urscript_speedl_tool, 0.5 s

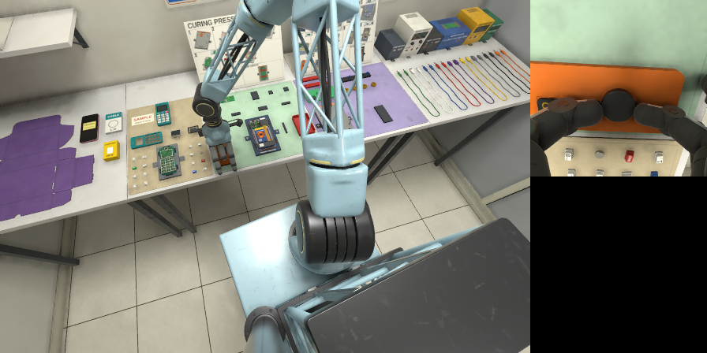R -179 813 545, 1 100 0, 28 -1 -96, 30, tips 0 -28 158, 30 95 177, 0 25 160, -30 94 176. Base. Camera 832, 0 89 46, 100 0 0

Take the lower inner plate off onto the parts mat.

speedl(in_tool([0.089, 0.012, -0.031, -0.01, -0.11, 0.00]), a=5)
rq_move(184)
set_thumb([0.000, -0.010, 0.000])
set_index([0.000, 0.035, -0.018])
set_middle([0.000, 0.010, 0.000])
set_ring([0.000, 0.036, -0.020])
set_base([0.000, 0.000, 0.000])
